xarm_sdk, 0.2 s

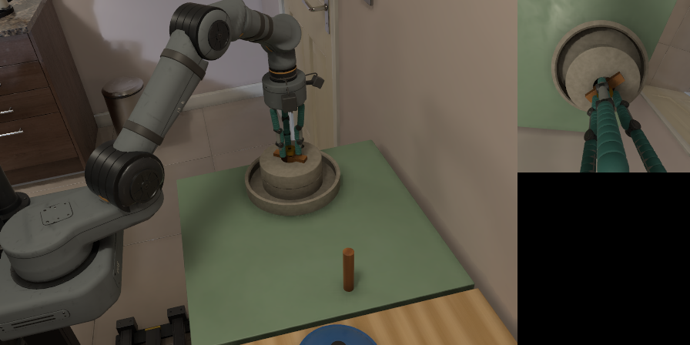R 559 328 900, 0 0 -100, -83 56 0, 30. Camera 363 -666 1593, 9 80 -60, 97 -19 -11
arm.set_servo_cartesian([559.3, 327.7, 899.6, 179.8, -0.1, -123.9])
arm.set_gripper_position(198)

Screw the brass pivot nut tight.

arm.set_servo_cartesian([559.3, 327.7, 899.9, 180.2, -0.4, -128.9])
arm.set_gripper_position(297)
